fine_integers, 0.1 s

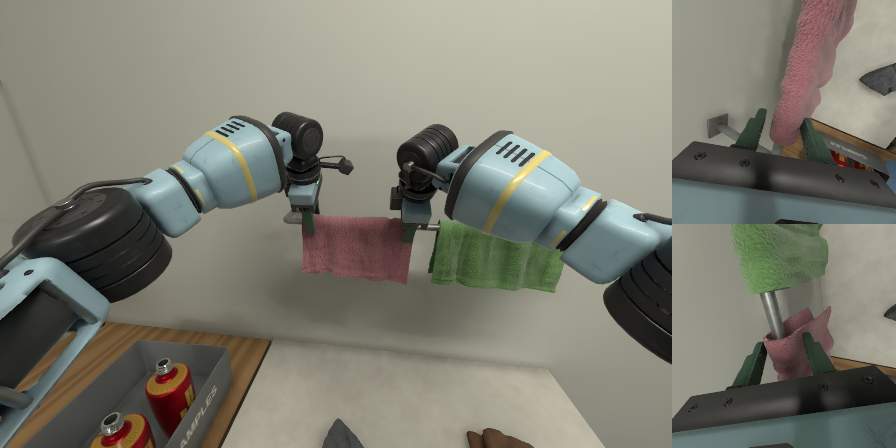R 662 -70 1280, 59 1 -81, -81 0 -59, 51. L 663 146 1287, 44 -1 -90, -90 -2 -44, 48. Base. Head 8 20. Camera 109 13 1480, 93 13 -34, 14 -99 0
66205,-6979,127986,-18599,18581,-5994,5094,66317,14594,128704,-19862,19595,-4694,4839,0,0,0,1403,3474

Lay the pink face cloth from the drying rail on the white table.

66601,-6923,127486,-18597,18581,-5997,5094,66515,14622,128103,-19865,19591,-4699,4839,0,-23,-1,1404,3479
